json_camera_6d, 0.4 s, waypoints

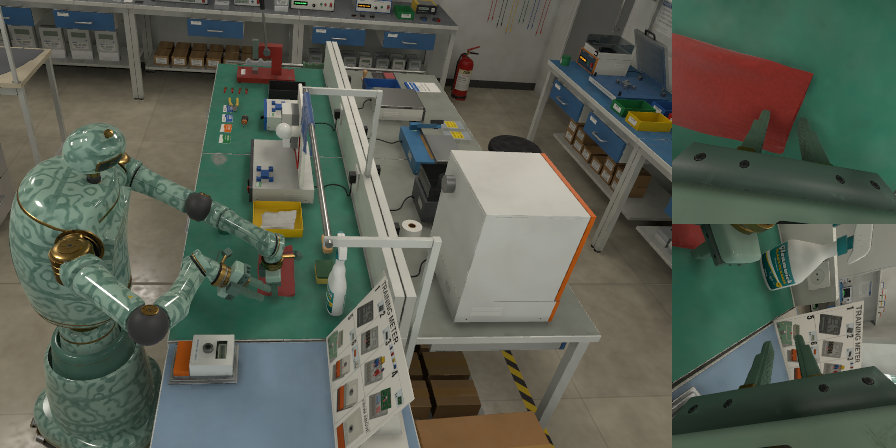R -213 200 1642, 81 41 42, 58 -69 -44, 30. L -204 217 1879, -2 74 68, 10 67 -73, 39. Base. Camera 2107, 9 -81 -58
{"right": {"position": [-0.213, 0.200, 1.642], "rotation": [-0.110, -0.602, 0.791, 0.575, -0.688, -0.443], "gripper": 0.030}, "left": {"position": [-0.204, 0.217, 1.879], "rotation": [0.994, -0.057, 0.090, 0.105, 0.673, -0.732], "gripper": 0.039}, "base": [0.000, 0.000, 0.000]}

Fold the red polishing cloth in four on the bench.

{"right": {"position": [-0.213, 0.200, 1.642], "rotation": [-0.110, -0.602, 0.791, 0.575, -0.688, -0.443], "gripper": 0.030}, "left": {"position": [-0.205, 0.222, 1.882], "rotation": [0.994, -0.056, 0.090, 0.104, 0.673, -0.732], "gripper": 0.039}, "base": [0.000, 0.000, 0.000]}
